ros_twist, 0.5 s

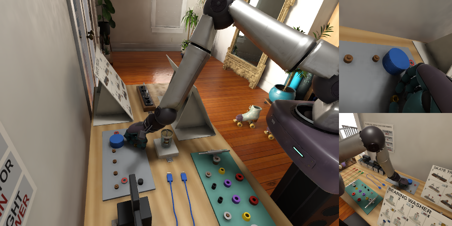R 576 -181 10, 3 -2 -100, 87 -50 4, 9, tips 17 30 106, 18 64 108, 6 44 74, -10 40 66, -21 40 60. Base. Camera 497 379 562, -7 -83 -56, -100 3 8

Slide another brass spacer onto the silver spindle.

twist: {linear: {x: 0.001, y: 0.000, z: -0.004}, angular: {x: 0.00, y: 0.00, z: 0.00}}
gripper: {position: 0.008}
thumb: {thumb_x: 0.000, thumb_y: -0.006, thumb_z: 0.000}
index: {index_x: 0.004, index_y: -0.016, index_z: 0.001}
middle: {middle_x: 0.000, middle_y: 0.000, middle_z: 0.000}
ring: {ring_x: 0.000, ring_y: 0.000, ring_z: 0.000}
little: {little_x: 0.000, little_y: 0.000, little_z: 0.000}
cmd_vel: {linear: {x: 0.000, y: 0.000}, angular: {z: 0.000}}
